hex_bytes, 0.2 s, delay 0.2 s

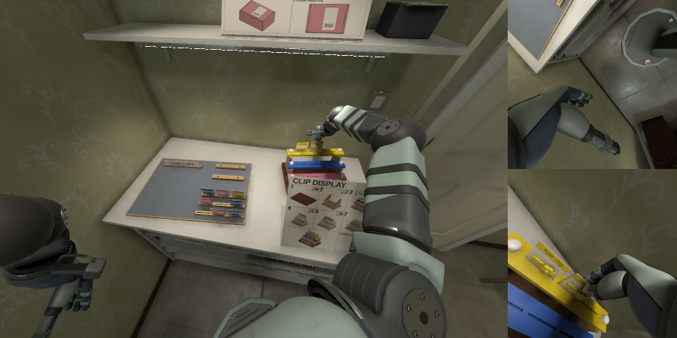R 309 514 653, 7 100 2, 11 -3 99, 0, tips 13 33 105, 20 42 106, 5 45 105, -8 36 47. L -317 380 2, -9 55 -83, 27 -79 -55, 81, tips 13 10 103, 18 -89 104, 3 -90 105, -11 -90 102. Base. Head -26 47. Camera 718, 0 73 68, 100 0 0

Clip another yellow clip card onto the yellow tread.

7FF7F48167EE83C802FFF800800800800800800800800800800800800800800800800800800000800800800800800800800800800800800800800800800800800
